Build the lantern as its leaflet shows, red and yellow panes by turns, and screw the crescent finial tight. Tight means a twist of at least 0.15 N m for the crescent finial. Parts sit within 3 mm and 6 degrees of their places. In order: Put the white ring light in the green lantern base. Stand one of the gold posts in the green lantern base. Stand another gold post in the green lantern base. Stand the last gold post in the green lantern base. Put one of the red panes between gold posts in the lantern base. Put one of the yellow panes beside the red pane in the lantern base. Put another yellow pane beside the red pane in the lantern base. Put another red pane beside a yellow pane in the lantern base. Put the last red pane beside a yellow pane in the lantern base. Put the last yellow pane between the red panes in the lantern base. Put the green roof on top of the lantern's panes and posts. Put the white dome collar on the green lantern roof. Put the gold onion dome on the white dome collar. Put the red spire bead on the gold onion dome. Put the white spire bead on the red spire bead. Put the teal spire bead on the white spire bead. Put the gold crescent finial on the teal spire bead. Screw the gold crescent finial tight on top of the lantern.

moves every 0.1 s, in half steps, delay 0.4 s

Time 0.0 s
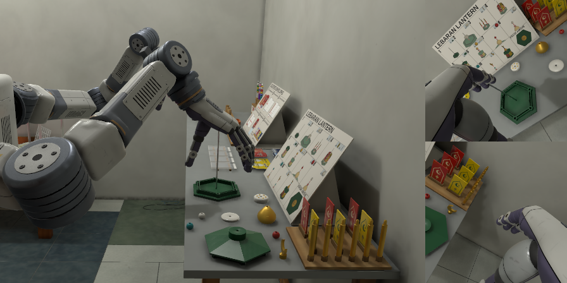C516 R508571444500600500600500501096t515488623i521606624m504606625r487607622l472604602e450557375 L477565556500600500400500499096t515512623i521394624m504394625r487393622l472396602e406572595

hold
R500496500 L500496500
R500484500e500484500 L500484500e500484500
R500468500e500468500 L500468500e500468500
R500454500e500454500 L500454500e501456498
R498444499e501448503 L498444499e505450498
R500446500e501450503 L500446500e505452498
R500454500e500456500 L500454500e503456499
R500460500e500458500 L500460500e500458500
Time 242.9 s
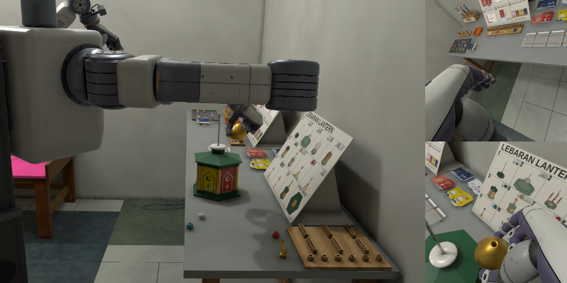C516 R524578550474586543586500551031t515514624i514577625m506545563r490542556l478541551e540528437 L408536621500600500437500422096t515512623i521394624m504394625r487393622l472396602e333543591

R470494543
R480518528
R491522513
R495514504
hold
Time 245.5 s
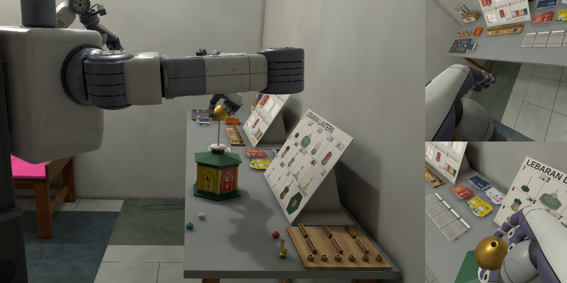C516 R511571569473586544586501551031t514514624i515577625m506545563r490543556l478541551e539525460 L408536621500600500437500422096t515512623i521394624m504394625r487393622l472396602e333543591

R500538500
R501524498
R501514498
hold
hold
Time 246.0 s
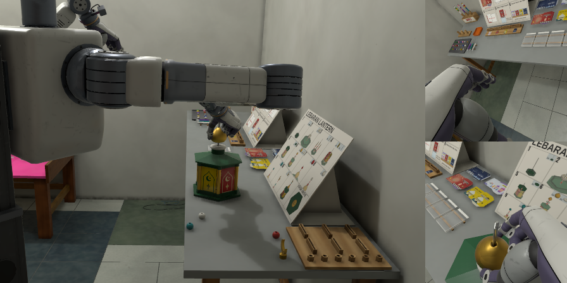C516 R511589569474585545586500551031t514515624i515577625m506545563r490543556l478541551e538534461 L408536621500600500437500422096t515512623i521394624m504394625r487393622l472396602e333543591

Rt500516498i501484498
Rt500505500i500495500
Rt500499500i500501500
R500502500t500497500i500503500
Rt500495500i500505500
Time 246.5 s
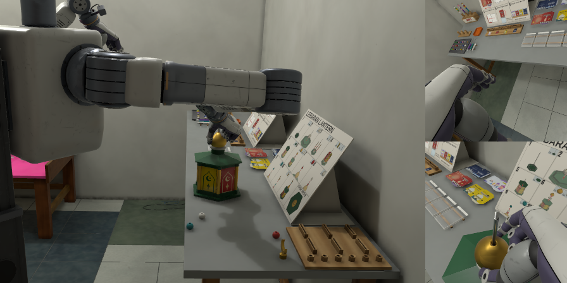C516 R511593569474585545586499551031t516515624i515577625m506545563r490543556l478541551e538536461 L408536621500600500437500422096t515512623i521394624m504394625r487393622l472396602e333543591

Rt499492500i500508500m500499505r500498504l500500503
Rt499494500i500506500m500498507r500499503l500499503
Rt500497500m500498508r500498507l501498506
Rm500500506r500499504
Rt500501500m500501504l500500503
Rm500501503r500500502l500500502
Rr500500502l500500502
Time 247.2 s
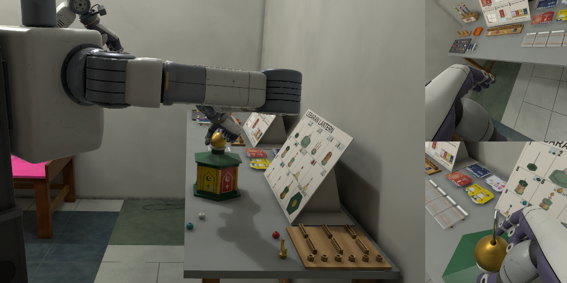C516 R511593569474585545586499551044t515506624i515587626m506543568r490541559l478541554e538536461 L408536621500600500437500422096t515512623i521394624m504394625r487393622l472396602e333543591

Rr500500502
Rr500500502
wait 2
R509492482
R523488462
R531492446501498498500t500505500i500495500m500500499r500500499e511488438
R535504439501492498500t500503500i500497500m500500501r500500501e507490427 Le502500501
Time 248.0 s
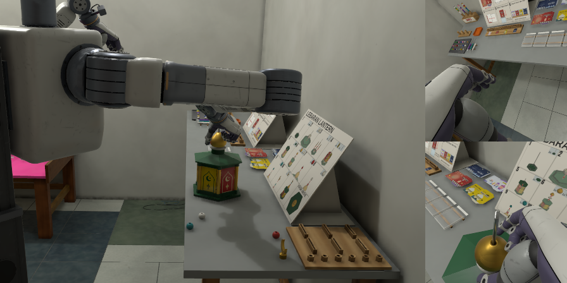C516 R511593569474585545586499551043t515507624i515587625m506543574r490540565l478539559e538536461 L408536621500600500437500422096t515512623i521394624m504394625r487393622l472396602e333543591

R540522426498486499500t500504500i500496500m500500499r501500500e505494410
R545538415496482498500i500498500m500500501r500500501
R547548407496482498500t500504500i500496500m500500499r500500499
R548546410496480498500m500500501r499500500
R549546408496480498500t500503500i500496500m500500499
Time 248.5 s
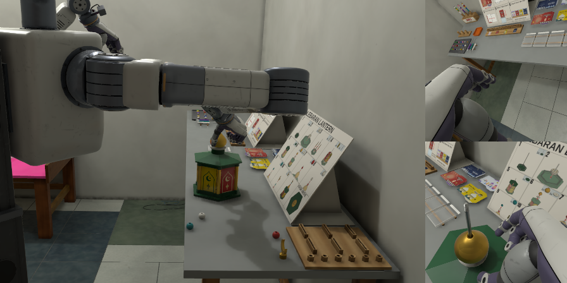C516 R516592559474586545585498553039t515510624i515584626m506543574r490540565l478539559e540535450 L408536620500600500437500422096t515512623i521394624m504394625r487393622l472396602e333544591

R548546410496480498500t500503500i500497500m500500501r500500501
R548546410496480498500i500496500m500500499r501500500e481488426
R547546412497480496500t501507499i501492499m500500498r500500498l501500498e481484438
R544542419497482496500t500501500i500498500m500501500r500501500l501500500e484484453
R539538428496484498500t500505500i500495500m499500500r500500499
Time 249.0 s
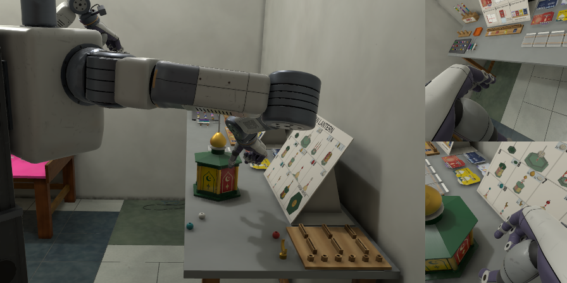C516 R528603537469587537575499566033t515514624i515580626m506543574r490540566l478539559e538535424 L408536621500600500437500422096t515512623i521394624m504394625r487393622l472396602e333543591

R535534435496486498500t500499500i500501500m500500502r500500501
R532530440496486498500t500504500i500495500m500499500e487502473
R529528445496486498500t500499500i500499500m500500501e482516470
R529530445498486499500t500504500i500495500m500500499
R533532438499486497500t500501500i500499500m500500501
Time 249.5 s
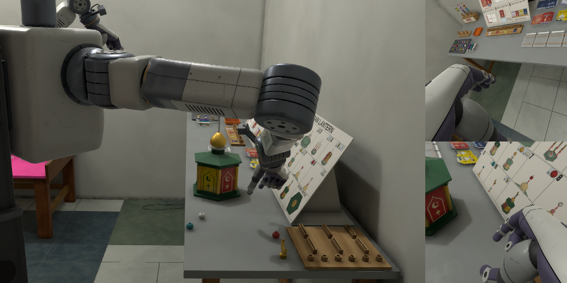C516 R539614515465589530563499577025t515518624i515574625m506544573r490541565l479539559e534531410 L408536621500600500437500422096t515512623i521394624m504394625r487393622l472396602e333543591

R535536435499486497500t500506499i500495499m500500499r500500499l500500499
R526538448498488499500t499501500i499501500m500500501r500500501l500500501
R513538471498492499500
R505526491t500499501r500500501
Ri500501500
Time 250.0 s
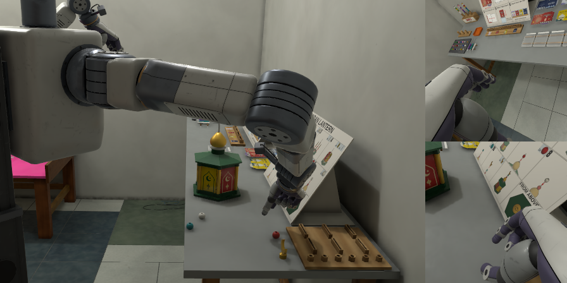C516 R547622500463590524554500584020t515521624i516569625m506543574r490540566l479539559e530534403 L408536621500600500437500422096t515512623i521394624m504394625r487393622l472396602e333543591

hold
hold
R502512501
R504526502501498498500t500502500
R501532503t500506499i500495499m500500499r500500498l500500499
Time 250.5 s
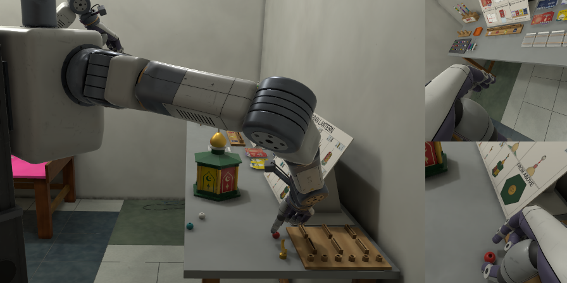C516 R551629492463590521549500587019t515523624i515570625m506543574r490540567l479539560e530537402 L408536621500600500437500422096t515512623i521394624m504394625r487393622l472396602e333543591

R499530502500500500500t500501500i499500500m500501500r500500499
R500518500i500499500
Rm500500501r500500501
hold
Rt500505500i500496500
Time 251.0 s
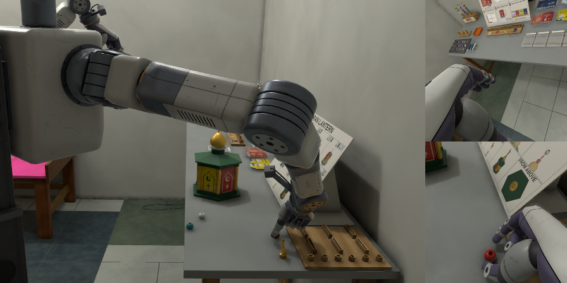C516 R551633492463591521548499588016t515525624i515570625m506543574r490540566l479539560e531539404 L408536621500600500437500422096t515512623i521394624m504394625r487393622l472396602e333543591

hold
Rt500506500i500496500
Rt500505500i500496500
Rt500504500i500496500
Rt500505500i500496500
